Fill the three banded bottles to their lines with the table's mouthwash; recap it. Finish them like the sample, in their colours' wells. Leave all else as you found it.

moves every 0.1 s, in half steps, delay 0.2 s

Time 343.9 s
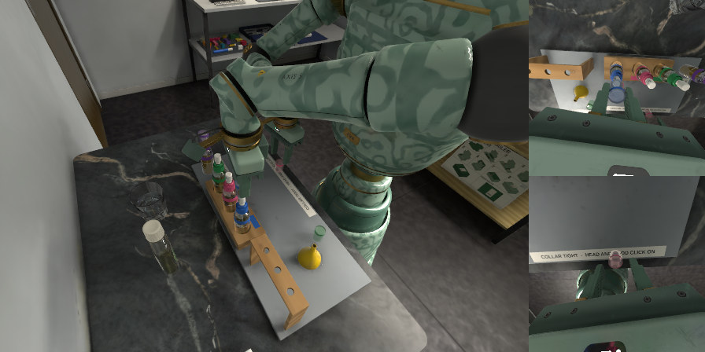C547 R520637395499600500437500578045e501593464 L496607338500600501468499595026e553526300

L502540500
L502534500
L500524500
L500512500
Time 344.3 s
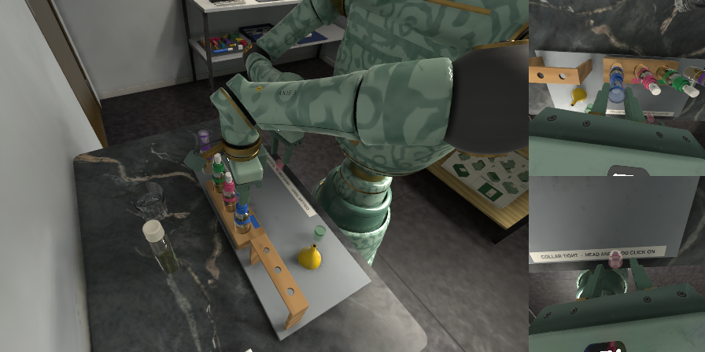C547 R520637395499600500437500578045e501593464 L497614338500600501468499595026e552530301

hold
hold
hold
hold
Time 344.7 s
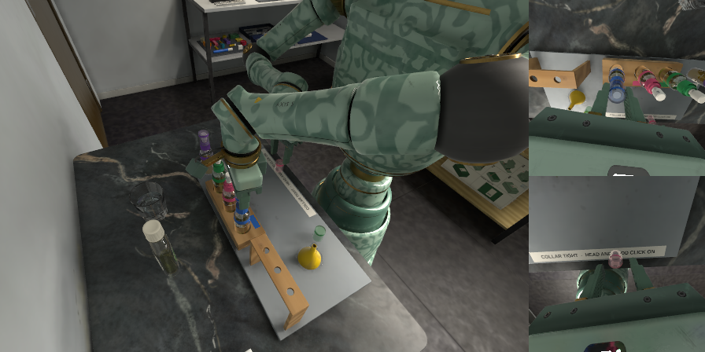C547 R520637395499600500437500578045e501593464 L496617338500600501468499595026e552531301

hold
L500508500
L500518500
L502526500
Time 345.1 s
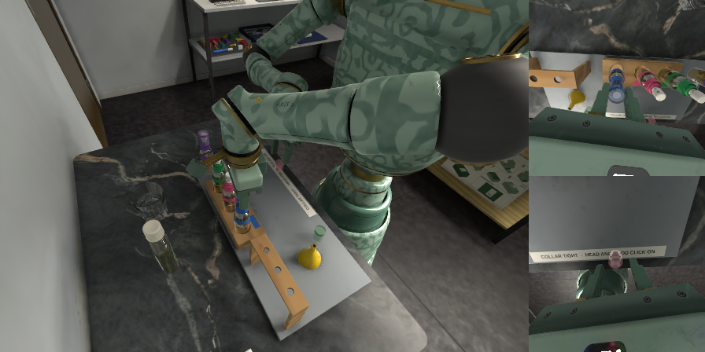C547 R520637395499600500437500578045e501593464 L496617338500600501468499595026e552532301

L502532500
L502532500
R498500498
L502514500
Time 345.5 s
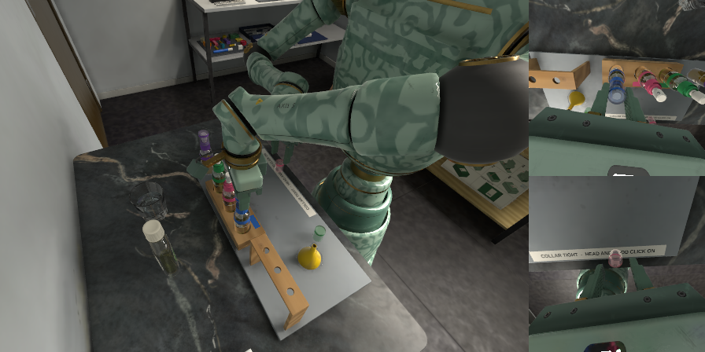C547 R521637395499600499437500578045e501593464 L496617338500600500468500595026e551532301

L502500500
L500488500
L502476502
L502478502
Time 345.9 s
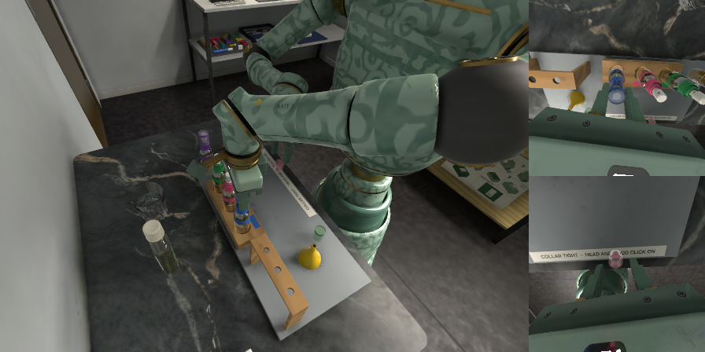C547 R520637395499600500437500578045e501593463 L496617338500600501468500595026e552532301

hold
hold
L500498500
hold
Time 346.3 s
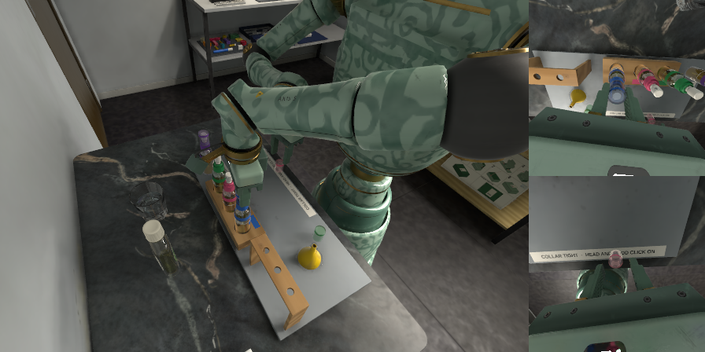C547 R520637395499600500437500578045e501593463 L496614338500600501468499595026e552530301

hold
hold
hold
hold
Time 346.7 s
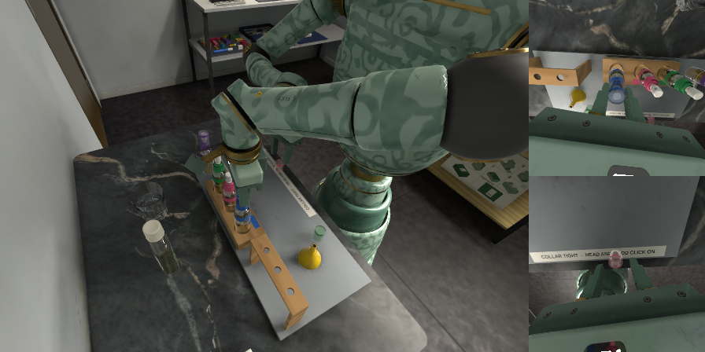C547 R520637395499600500437500578045e501593463 L496614338500600501468499595026e552530301

hold
hold
hold
hold
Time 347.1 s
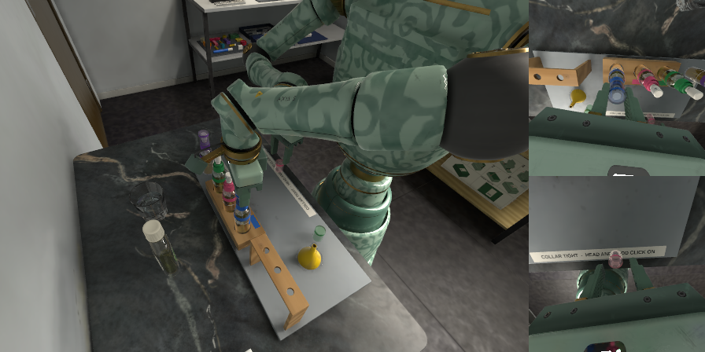C547 R520637395499600500437500578045e501593463 L496614338500600501468499595026e552530301

hold
hold
hold
hold
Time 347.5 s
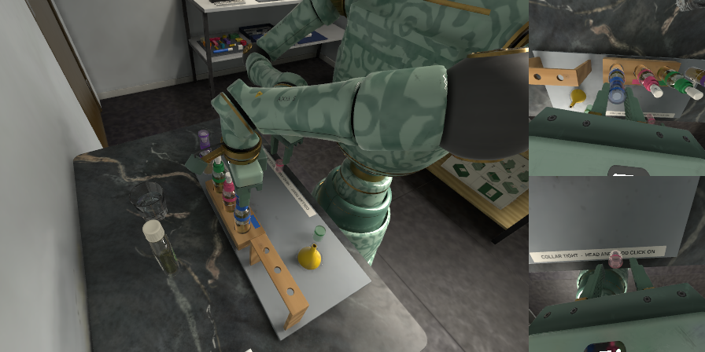C547 R520637395499600500437500578045e501593463 L496614338500600501468499595026e552530301

hold
hold
hold
hold
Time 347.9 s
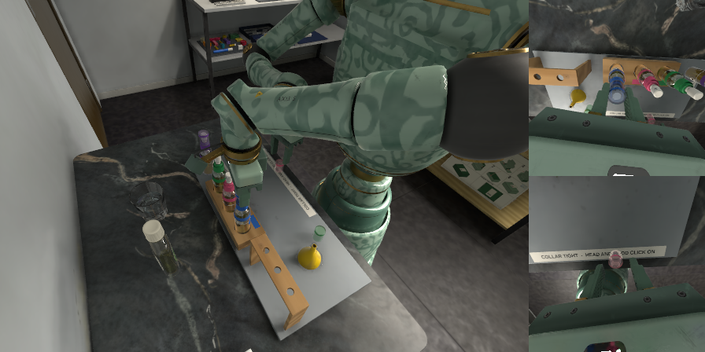C547 R520637395499600500437500578045e501593463 L496614338500600501468499595026e552530301

hold
hold
hold
hold
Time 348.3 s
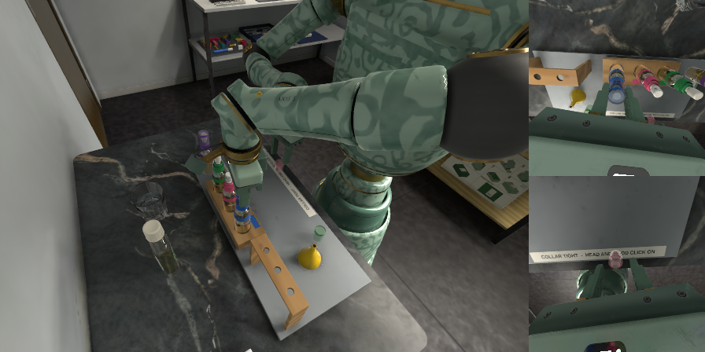C547 R520637395499600500437500578045e501593463 L496614338500600501468499595026e552530301

hold
hold
hold
hold
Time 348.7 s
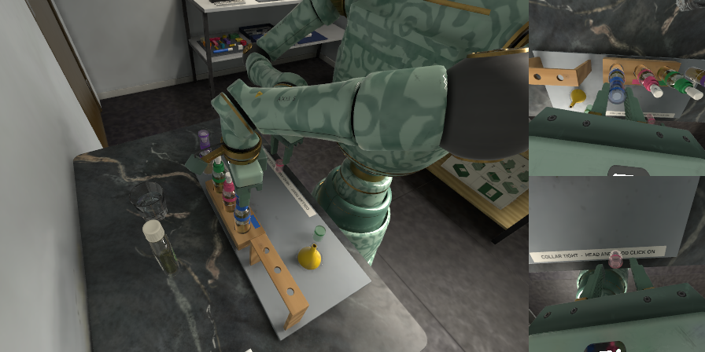C547 R520637395499600500437500578045e501593463 L496614338500600501468499595026e552530301

hold
R502520498 L500508500
R504538498 L500518500498500500517
R504540500 L502514502
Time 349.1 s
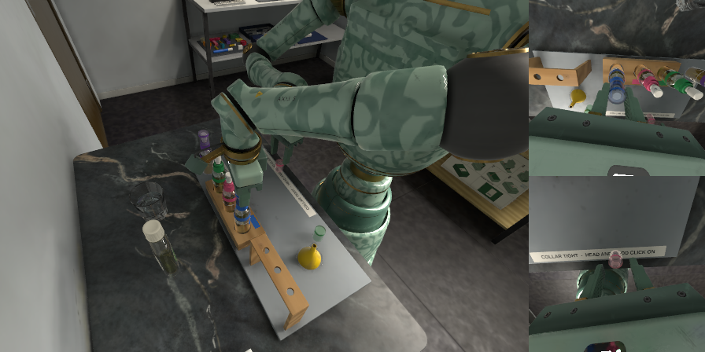C547 R520638395499600499437500578045e502594464 L496614338500600501468499595026e552531301

R502532500 L502504502
R502520500
R500508500
R500502500
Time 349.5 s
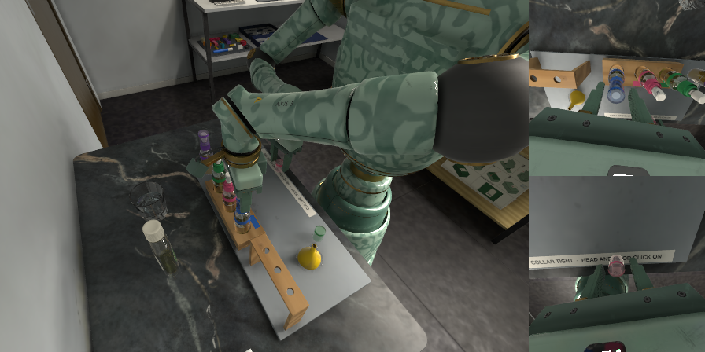C547 R521646394499600500437500578045e506598465 L496617338500600500468500595043e551532301

hold
hold
R502498500500500500471
hold
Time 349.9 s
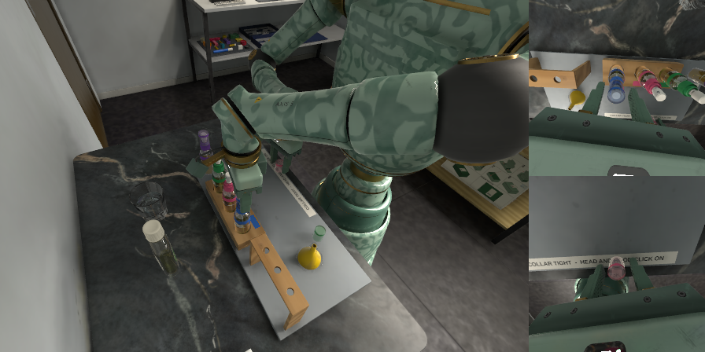C547 R521646394499600500437500578045e506598465 L496617338500600500468500595043e551532301

R500500500
hold
R500494500 L502496500
R498470498 L506478499
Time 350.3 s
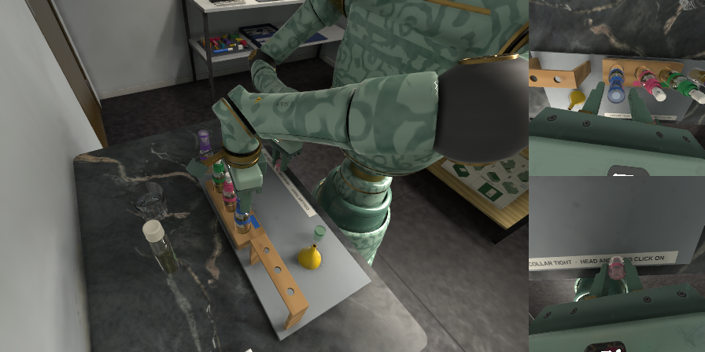C547 R521646394499600500437500578026e506598465 L496617338500600500468500595043e551532301

R495440494 L518464500500500500503
R490414487 L548480500
R486400480e445442458 L578510499
R483394476e442430454 L590528498
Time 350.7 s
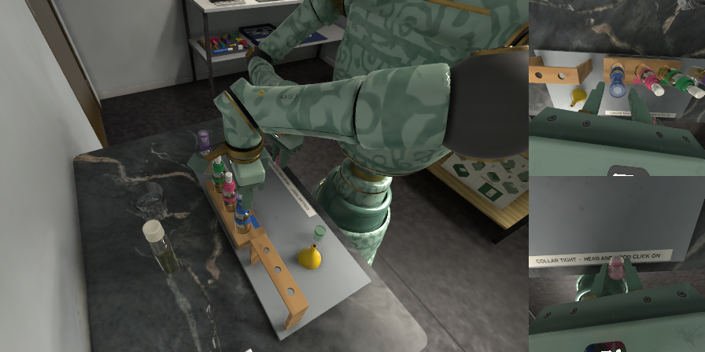C547 R520638393499600499438500578026e499592461 L499612338500600500468500595046e554527298

R481394474e442418452 L592534497
R474396469e448412454 L593536499e533500468
R469404461e461418454 L593536499e531504472
R455426445e478438450 L591536500e529510473
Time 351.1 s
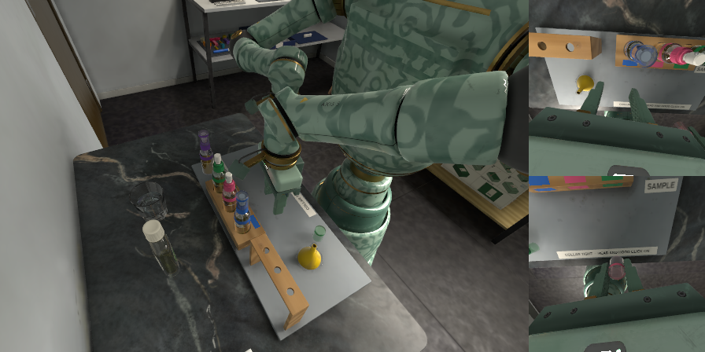C547 R516615388499600499437500578026e487575451 L519618338500600500468500595046e562527290

R443452428e492462445 L589538500e535532468
R434476417e505486441 L582546499e536552466
R432494413e515504438 L572554498e537566470
R430508413e523516435 L544554499e526568481
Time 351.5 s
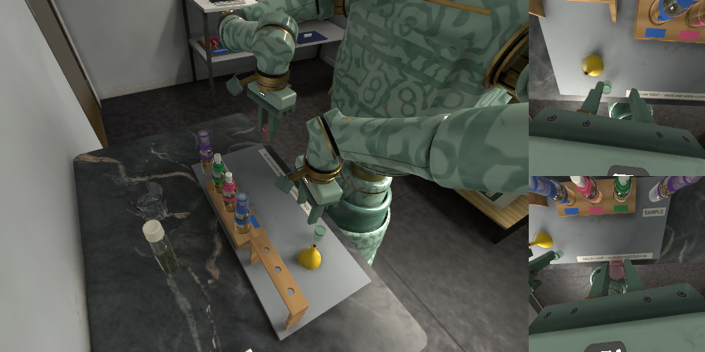C547 R506601375500600500437500578026e485565439 L538626337500600500468500595046e569533283

R432518419e528522432 L518548500
R444524434e532524442 L502528500
R460526452 L500508502
R479516476
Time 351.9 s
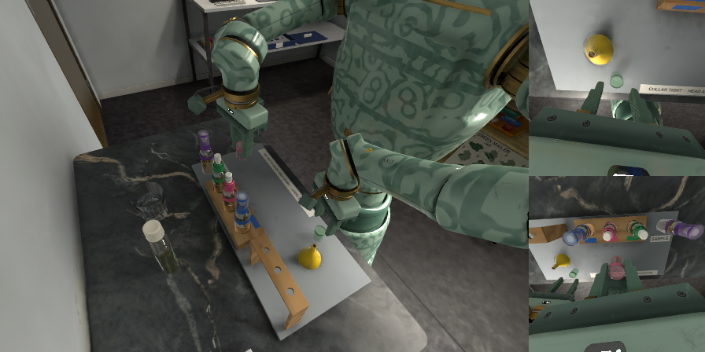C547 R491603357501600500437500578026e490568425 L546637337500600500468500595046e572544281

R493508493
L500500500
hold
hold
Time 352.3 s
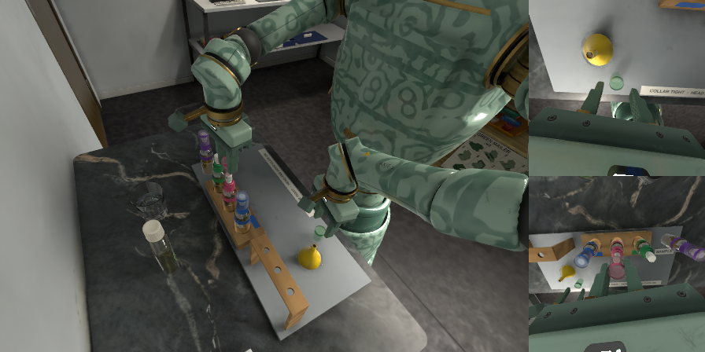C547 R487605352500600500437500578026e493570422 L546638337500600500468500595046e572544281

hold
hold
hold
hold
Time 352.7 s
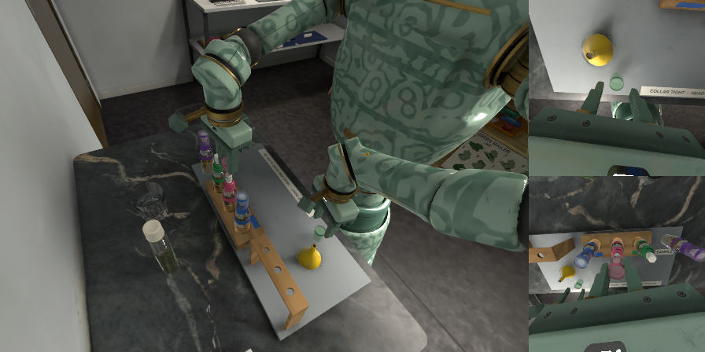C547 R487605352499600499437500578026e493570422 L546638337500600500468500595046e572544281

hold
hold
hold
hold
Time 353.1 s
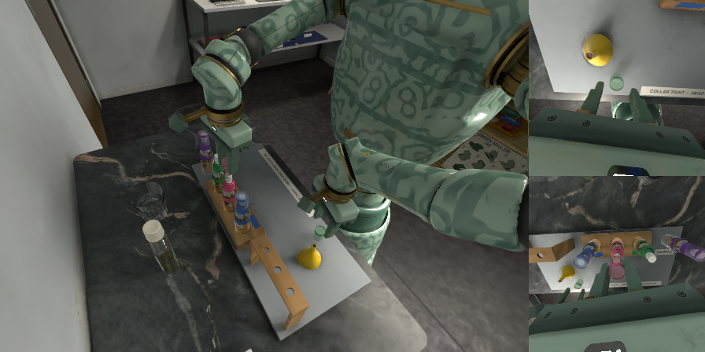C547 R487606353499600500437500578026e493570422 L546638337500600500468500595046e572544281

hold
hold
hold
hold
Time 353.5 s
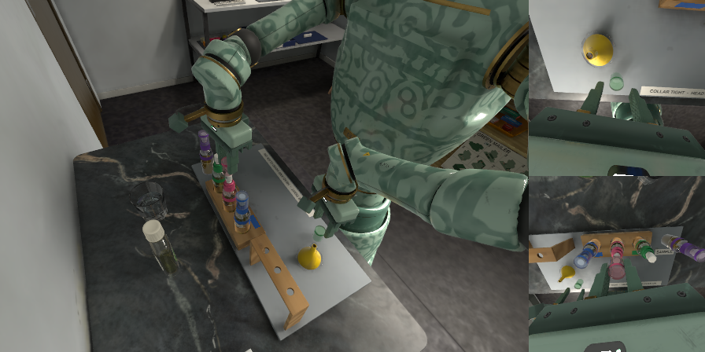C547 R487606353499600500437500578026e493570422 L546638337500600500468500595046e572544281

hold
hold
R500508500
R500520500
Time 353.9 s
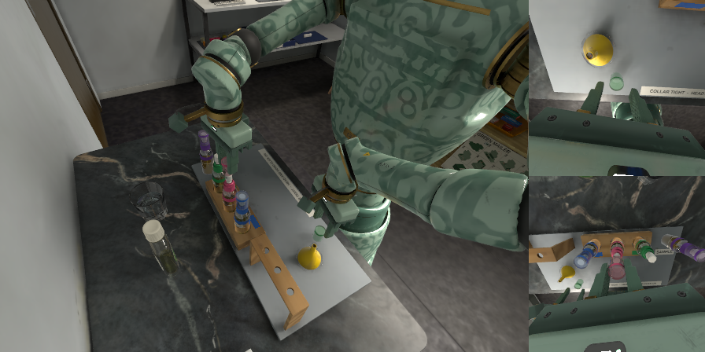C547 R487606353499600500437500578026e493570422 L546638337500600500468500595046e572544281

R500534502
R500540502
R502536500
R502524500
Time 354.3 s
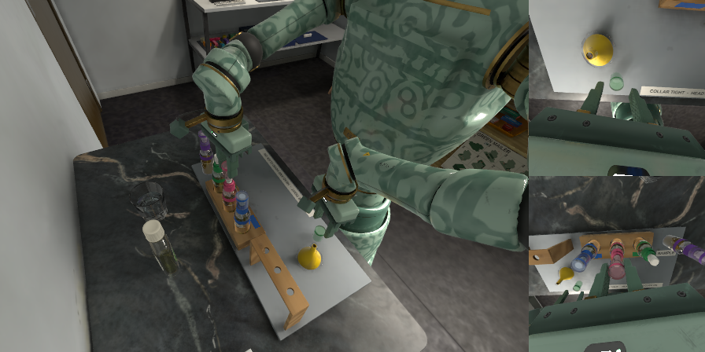C547 R487611353500600500437500578026e495575423 L546638337500600500468500595046e572544281

R502512500
hold
hold
hold
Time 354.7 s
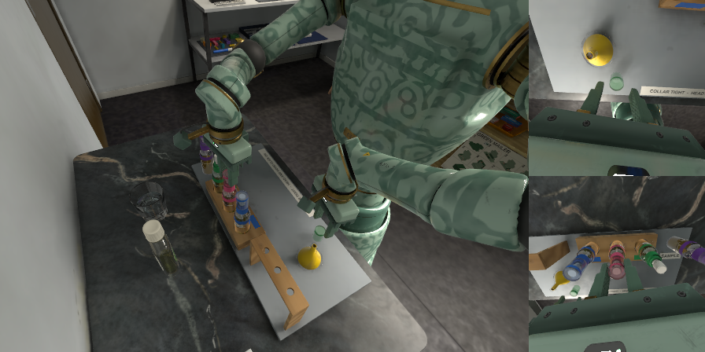C547 R487615352499600500438500578026e496577423 L546638337500600500468500595046e572544281

hold
hold
R500510502
R500518502e510518501
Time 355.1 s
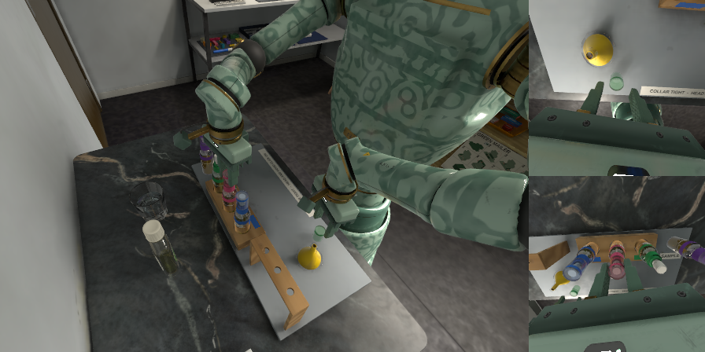C547 R487615352499600500438500578026e496577423 L546638337500600500468500595046e572544281

R500526502
R500534502
R500532502
R500524502
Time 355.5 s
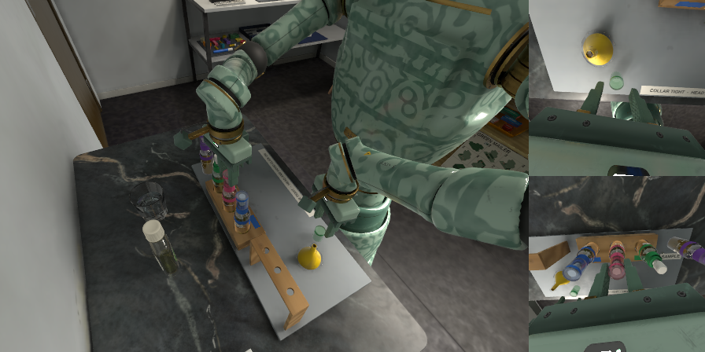C547 R487616352499600499437500578026e497578423 L546638337500600500468500595046e572544281

R500512502
R500498502
R500486502
R502474502
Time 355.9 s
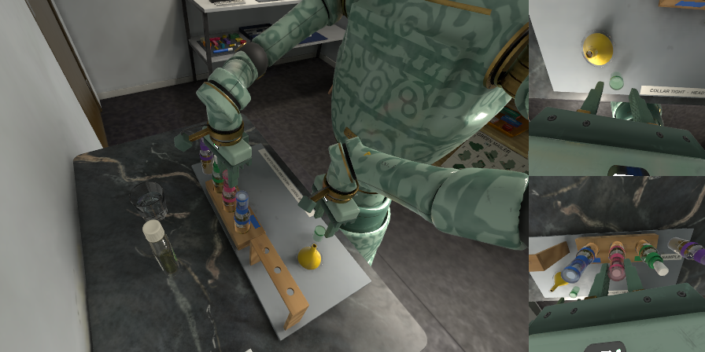C547 R487617352499600499437500578026e496578423 L546638337500600500468500595046e572544281

R502478500
R500490500
hold
hold
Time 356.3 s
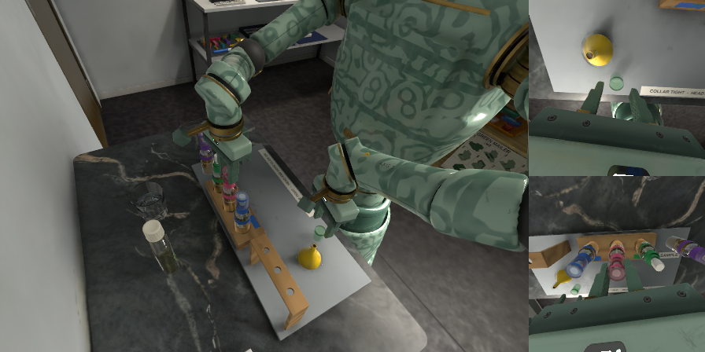C547 R487613352499600500437500578026e495576422 L546638337500600500468500595046e572544281

hold
hold
hold
hold
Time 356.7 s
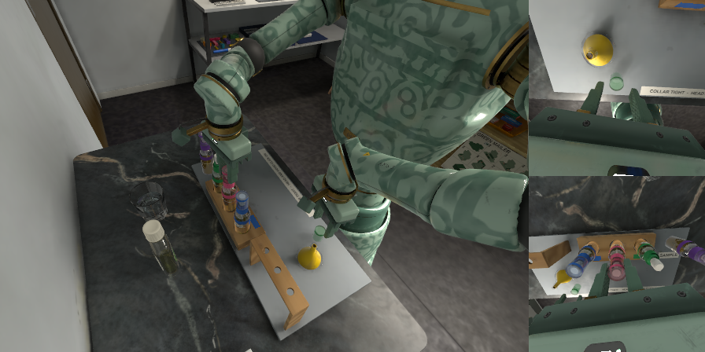C547 R487613352499600500437500578026e495575422 L546638337500600500468500595046e572544281

hold
hold
hold
hold
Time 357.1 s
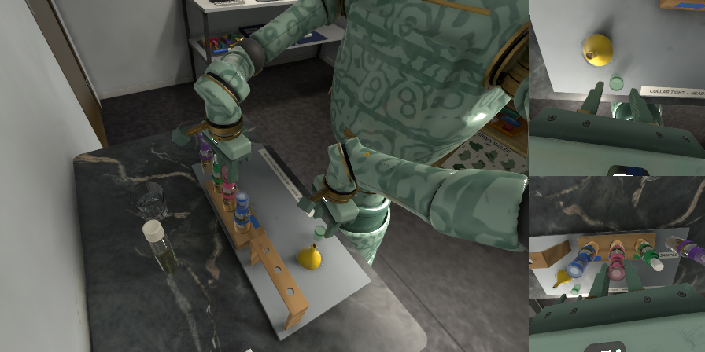C547 R487613352499600500437500578026e495576422 L546638337500600500468500595046e572544281

hold
hold
hold
hold
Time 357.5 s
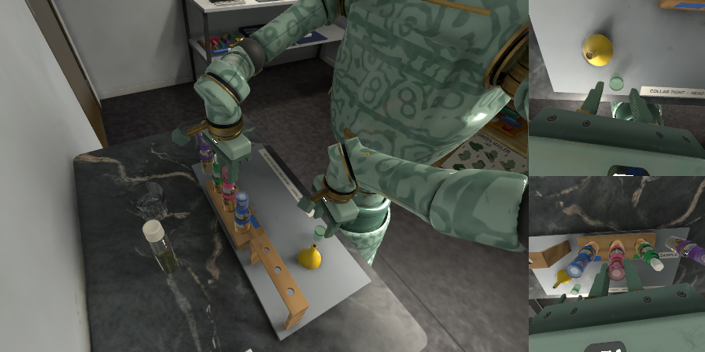C547 R487613352499600500437500578026e495576422 L546638337500600500468500595046e572544281

hold
hold
hold
hold
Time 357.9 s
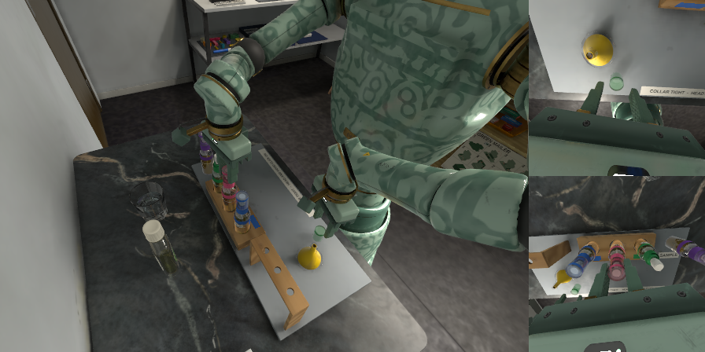C547 R487613352499600500437500578026e495576422 L546638337500600500468500595046e572544281

hold
hold
hold
hold
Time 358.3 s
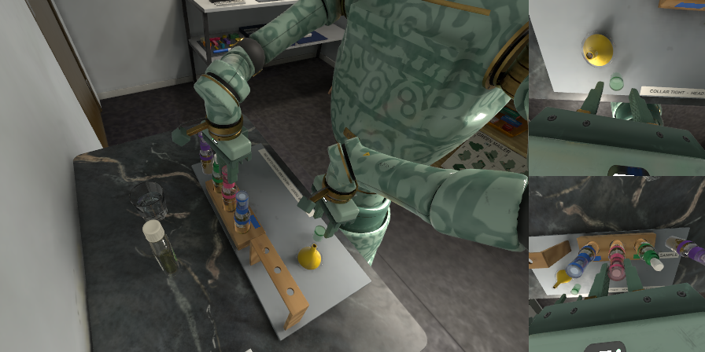C547 R487613352499600500437500578026e495576422 L546638337500600500468500595046e572544281

hold
hold
hold
hold
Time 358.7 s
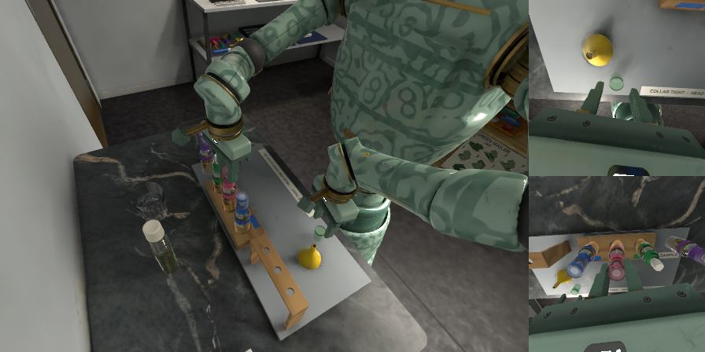C547 R487613352499600500437500578026e495576422 L546638337500600500468500595046e572544281

hold
hold
hold
hold
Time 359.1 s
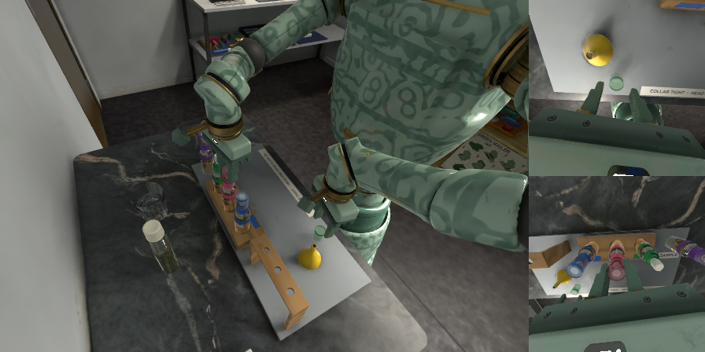C547 R487613352499600500437500578026e495576422 L546638337500600500468500595046e572544281

hold
hold
hold
hold
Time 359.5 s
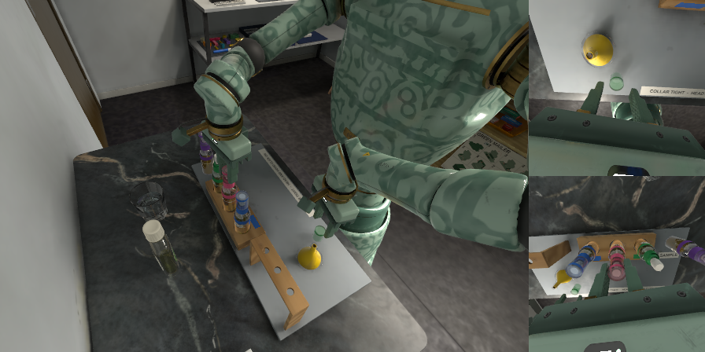C547 R487613352499600500437500578026e495576422 L546638337500600500468500595046e572544281

hold
hold
R502510500 L500518498
R502522500500500500517 L498538496
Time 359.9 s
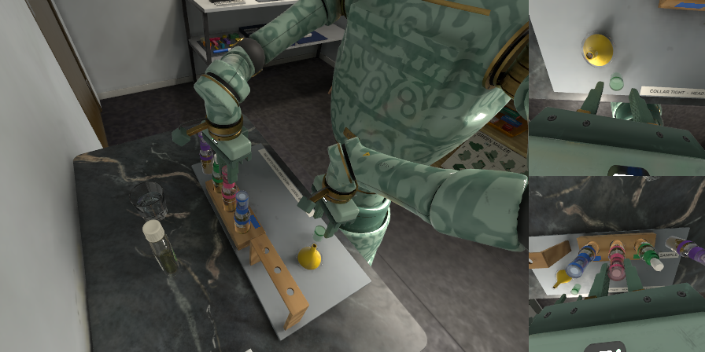C547 R487613352499600500437500578026e495576422 L546638337500600500468500595046e572544281

L500540498
R500504500 L500532500
L500520502
L500510502e508518497
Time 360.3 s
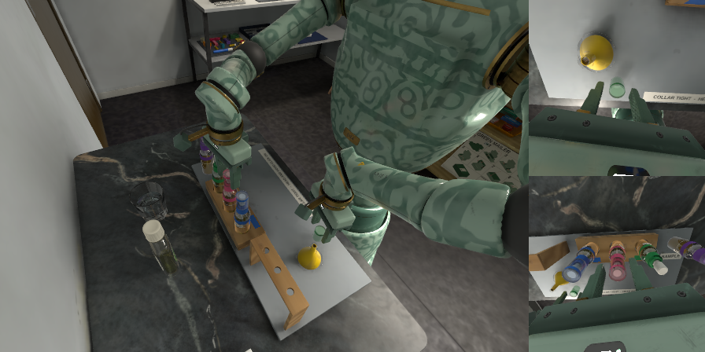C547 R487616352500600500437500578043e496577422 L545645337501600500468500595046e572550282

hold
hold
L500498500
L500498500500500500470
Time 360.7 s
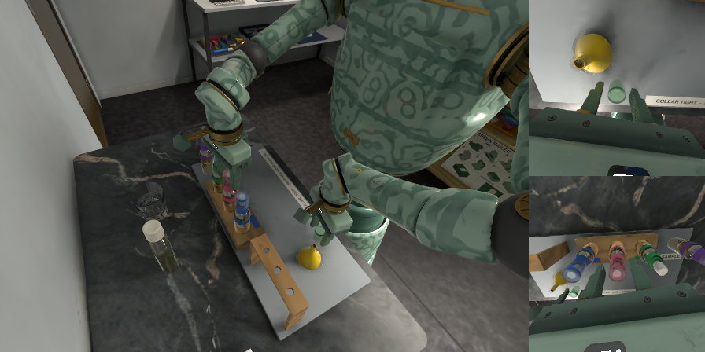C547 R487616352500600500437500578043e496577422 L545647337500600500468500595046e572552282

hold
hold
hold
R500484504 L498484502
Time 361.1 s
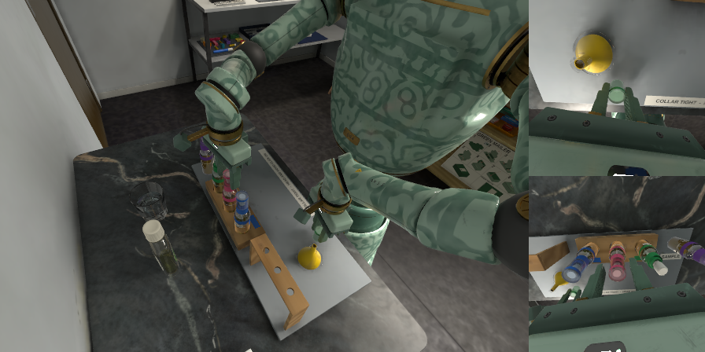C547 R487616352499600500437500578043e496577422 L545647337500600500468500595026e572552282

R501458508 L494456505
R499444530 L485428508
R498448567e463474561 L473410513
R495462593e462482587 L464400520
